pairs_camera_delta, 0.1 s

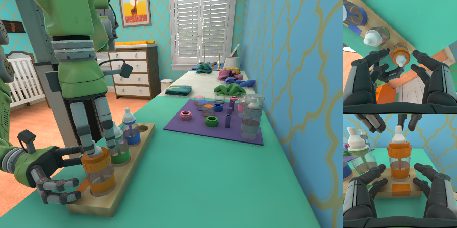R -194 136 367, 98 16 -10, -16 41 -90, 61, tips 18 -38 146, 18 39 146, -18 39 146, -18 -38 146. L -150 45 331, 4 92 40, 49 33 -81, 53, tips 19 35 146, 18 -35 147, -18 -35 147, -18 35 147. Base. Camera 322, -5 -91 -40

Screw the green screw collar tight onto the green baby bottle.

R: position x=-17 y=-8 z=+18 rotation rx=-0.3 ry=-0.2 rz=-0.6 grip=+1 thumb thumb_x=+0 thumb_y=+0 thumb_z=+0 index index_x=+0 index_y=+1 index_z=+0 middle middle_x=+0 middle_y=+1 middle_z=+0 ring ring_x=+0 ring_y=+0 ring_z=+0 | L: position x=+25 y=-30 z=+16 rotation rx=-0.4 ry=-8.1 rz=-3.6 grip=-1 thumb thumb_x=+0 thumb_y=+0 thumb_z=+0 index index_x=+0 index_y=+0 index_z=+0 middle middle_x=+0 middle_y=-1 middle_z=+0 ring ring_x=+0 ring_y=+0 ring_z=+0 | base forward=+0 left=+0 turn_left=+0.0
